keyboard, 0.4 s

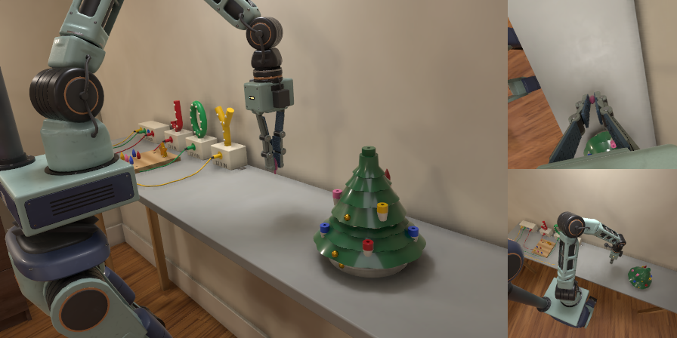R 22 300 926, 0 100 0, 80 0 60, 12. Base. Camera 438, -3 32 95, 100 8 0

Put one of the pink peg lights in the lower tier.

> d66 r3 s71 e8 x4
